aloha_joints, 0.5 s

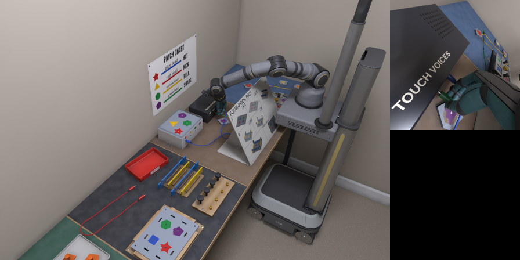R joints -54 63 -33 68 15 72 123, 475 241 48, -1 26 -96, -14 -96 -26, 5, tips 12 30 105, 21 47 105, 6 47 105. Torso joints 578. Base. Camera -152 1495 1093, 41 -65 -64, -85 -53 -1
[-0.945, 1.097, -0.577, 1.180, 0.262, 1.259, 2.148, 0.06, 0.012, 0.030, 0.105, 0.021, 0.047, 0.105, 0.006, 0.047, 0.105, 0.578, 0.000, 0.000, 0.000]

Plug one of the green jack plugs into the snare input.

[-0.931, 1.110, -0.576, 1.151, 0.263, 1.270, 2.145, 0.00, 0.016, 0.053, 0.095, 0.018, 0.036, 0.100, 0.004, 0.036, 0.100, 0.578, 0.000, 0.000, 0.000]
